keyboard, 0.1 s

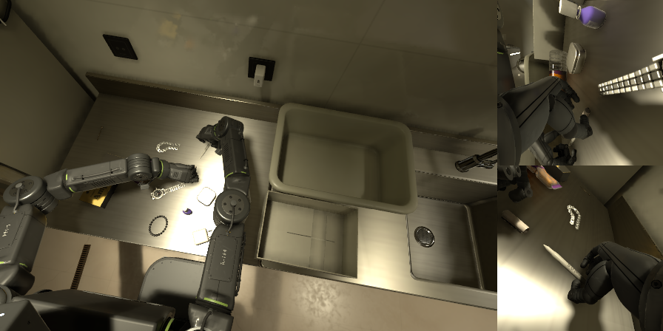R -123 866 446, 0 100 0, -91 0 41, 15, tips 14 20 91, 14 59 92, 5 36 62, -9 34 56, -18 33 50. L -180 849 316, 24 82 52, -91 -1 42, 16, tips 13 -19 91, 14 -60 92, 5 -37 62, -8 -34 55, -18 -33 50. Base. Camera 1666, 4 92 38, 100 -5 0

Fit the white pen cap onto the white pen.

L> x1
